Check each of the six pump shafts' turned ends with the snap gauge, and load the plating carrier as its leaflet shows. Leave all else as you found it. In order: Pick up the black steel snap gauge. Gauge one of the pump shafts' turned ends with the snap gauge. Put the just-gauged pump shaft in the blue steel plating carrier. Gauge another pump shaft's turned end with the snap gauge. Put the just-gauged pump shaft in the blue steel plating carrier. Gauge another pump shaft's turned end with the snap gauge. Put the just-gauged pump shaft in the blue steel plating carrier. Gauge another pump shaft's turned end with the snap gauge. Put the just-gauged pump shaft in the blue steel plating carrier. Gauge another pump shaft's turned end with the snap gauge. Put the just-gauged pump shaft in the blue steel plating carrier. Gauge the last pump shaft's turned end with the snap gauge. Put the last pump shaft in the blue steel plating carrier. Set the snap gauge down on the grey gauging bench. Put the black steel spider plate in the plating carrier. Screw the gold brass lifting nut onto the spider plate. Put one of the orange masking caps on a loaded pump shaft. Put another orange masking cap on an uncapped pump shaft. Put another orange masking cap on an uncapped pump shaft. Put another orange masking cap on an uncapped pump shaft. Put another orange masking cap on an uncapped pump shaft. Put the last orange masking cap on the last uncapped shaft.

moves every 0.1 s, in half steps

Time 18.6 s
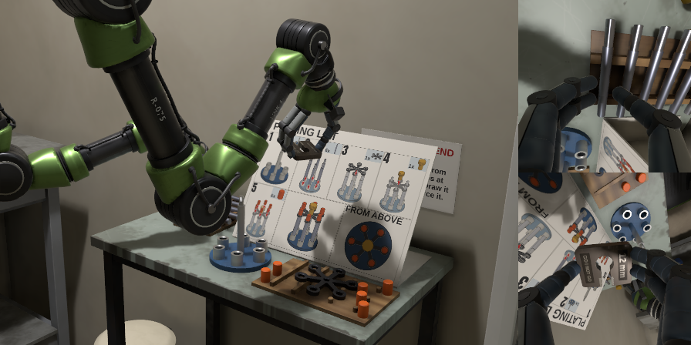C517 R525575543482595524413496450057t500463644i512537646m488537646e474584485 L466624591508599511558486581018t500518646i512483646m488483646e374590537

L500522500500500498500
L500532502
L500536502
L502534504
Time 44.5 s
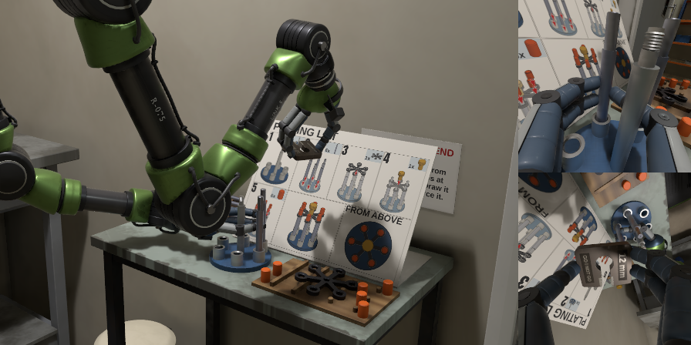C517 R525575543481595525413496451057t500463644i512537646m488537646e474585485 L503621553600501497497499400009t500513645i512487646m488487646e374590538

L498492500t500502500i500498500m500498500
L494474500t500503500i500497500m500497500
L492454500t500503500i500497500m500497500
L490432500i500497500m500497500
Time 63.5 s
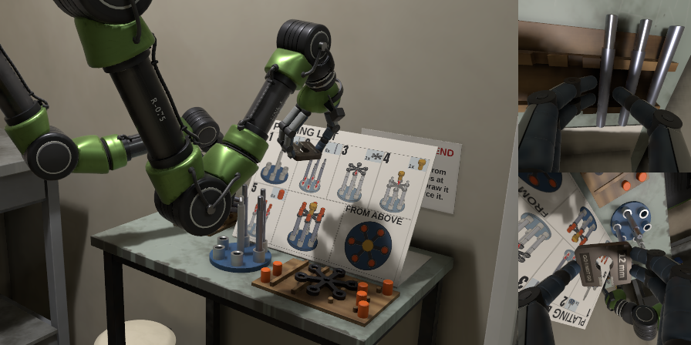C517 R525575543481595525414496450057t500462645i512537646m488537646e474585484 L482630613508599512558486580019t500518645i512483647m488483647e392583550

L500522502t500495500m500505500
Lt500495500i500505500m500505500
Lt500498500i500506500m500505500
Lt500495498i500505498m500505498
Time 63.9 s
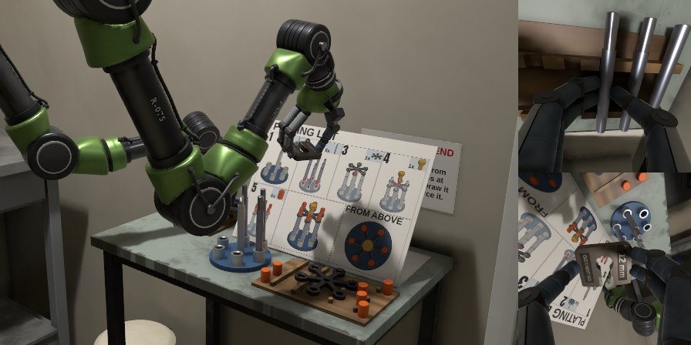C517 R525575542481595525414496450057t500462645i512537646m488537646e474585484 L482632613508599512558486580011t500515646i512487648m488486647e392583550

Lt500483492i500514494m500513494
L498502500t500473485i500521489m500520490
Lt500472483i500523488m500522489
hold
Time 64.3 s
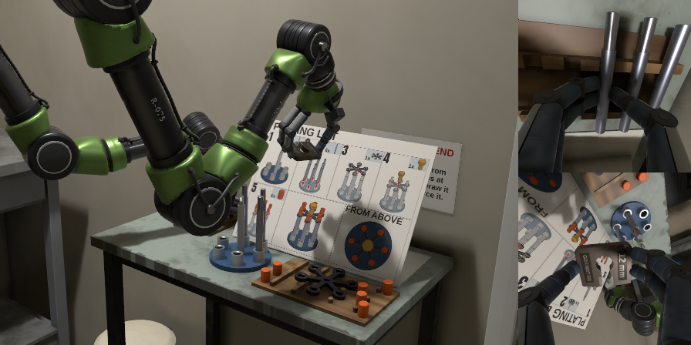C517 R525575543481595525414496450057t500462645i512537646m488537646e474585484 L482632613508599512558486580008t500512644i512487647m488487646e392583550

L496498500t500474485m500523489
L496486500i500524488
L496474498498498500500
L496468494492492500500
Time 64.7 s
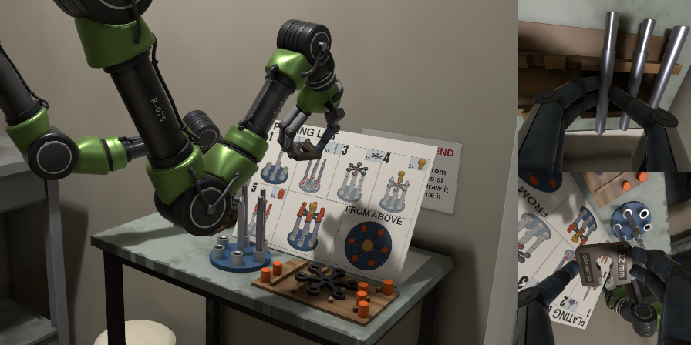C517 R525575543481595525414496450057t500462645i512537646m488537646e474585484 L482631613508599511557486581008t500512644i512487647m488487646e392583550

L494468490484482499500
L491476482468466501500
L487478475454450502500
L485480471442438504500
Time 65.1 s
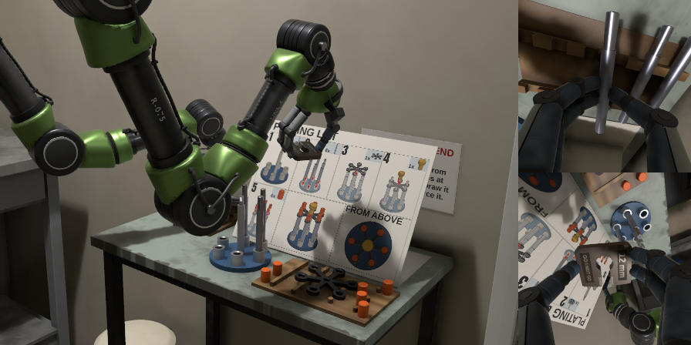C517 R525575543481595525414496450057t500462645i512537646m488537646e474585484 L481627610507600495542501591008t500512644i512487647m488487646e395581552

L483480469434428505500
L483480467430424505500
L483480465428424505500
L481480465428422505500
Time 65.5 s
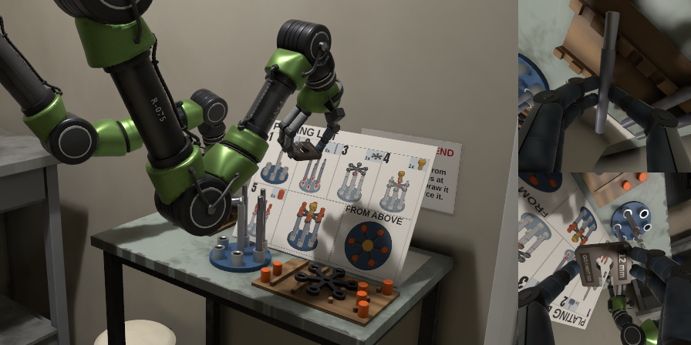C517 R525575543481595525414496450057t500462645i512537646m488537646e474585484 L479625604513592463504537593008t500512644i512487647m488487646e399577558

L481478465428422505500t500475487m500524488
L483476465428422505500
L483476465428424505500
L485476465428424505500
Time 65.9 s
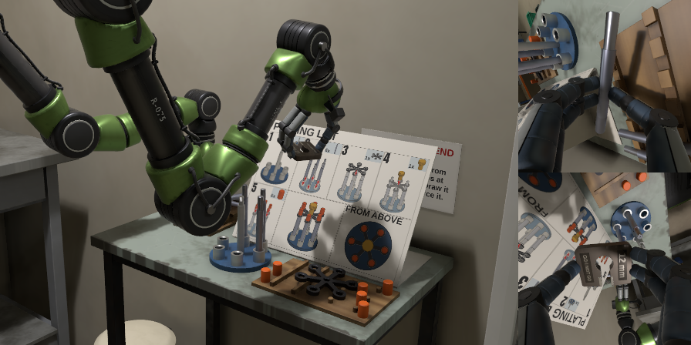C517 R525575543481595525414496450057t500462645i512537646m488537646e474585484 L477621598532574440468568566008t500512644i512487647m488487646e399575564

L487474465428424505500
L489474466428422505500
L491472468428422505500
L495470470428422503500
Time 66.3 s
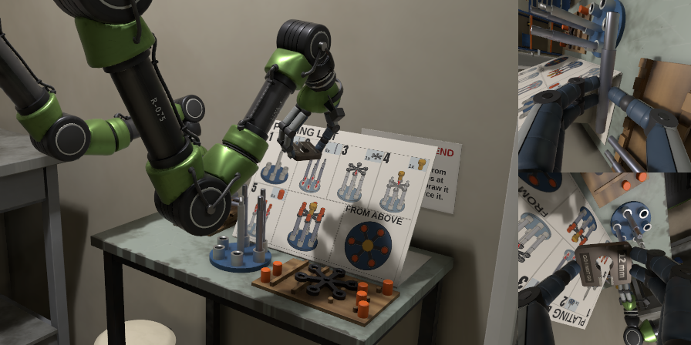C517 R525575543481595525414496450057t500462645i512537646m488537646e474585484 L477617593557551436448583518008t500512644i512487647m488487646e393577565

L499470470428424503500
L503468472428424503500
L507466472428424503500
L511466474428424503500
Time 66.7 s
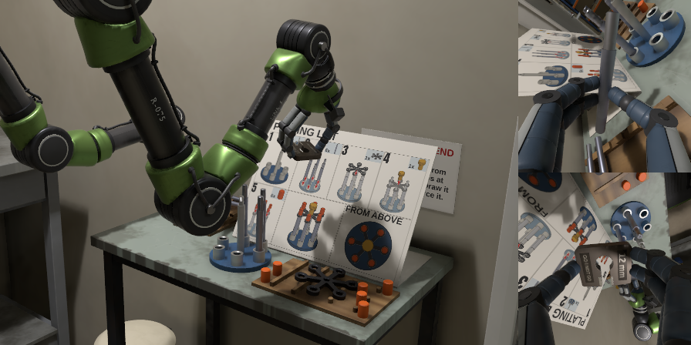C517 R525575543481595525414496450057t500462645i512537646m488537646e474585484 L479612589581529450450579465008t500512644i512487647m488487646e385582560

L515464475426424503500
L519462475426424503500
L525460475426424503500
L535454471428424503500
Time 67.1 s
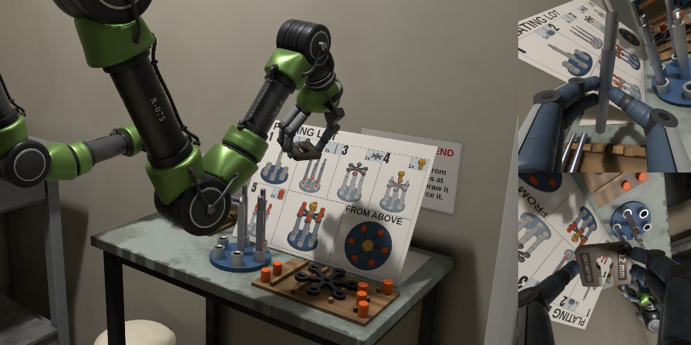C517 R525575543481595525414496450057t500462645i512537646m488537646e474585484 L483606586596517478472556422008t500512644i512487647m488487646e376588550

L549448466432426503500
L572436453444440502500
L594430438460458500500t500475487i500525487
L609432418
